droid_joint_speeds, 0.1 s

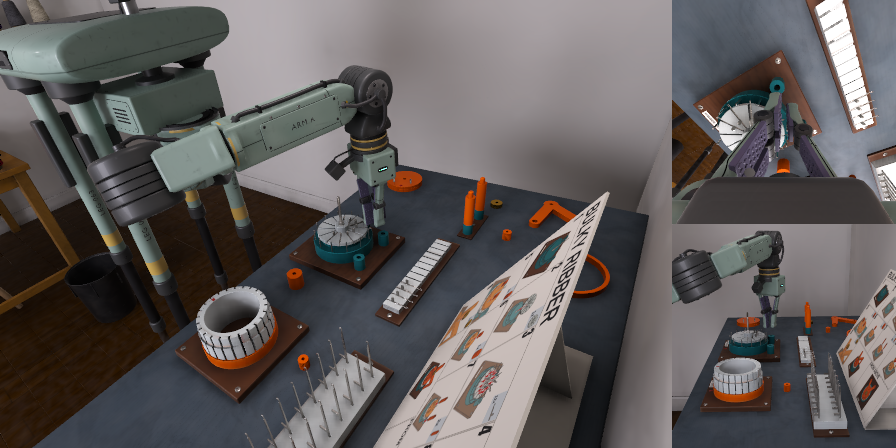R joints 50 108 -75 117 113 -92 10, 620 96 95, 1 3 -100, 87 -49 -1, 6. Torso joints 579. Base. Camera 983 -438 516, -55 62 -55, 79 60 -11

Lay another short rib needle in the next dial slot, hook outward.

[-0.09, -0.05, -0.35, -0.58, -0.22, -0.05, 1.34, 0.93, 0.003, 0.000, 0.000, 0.00]
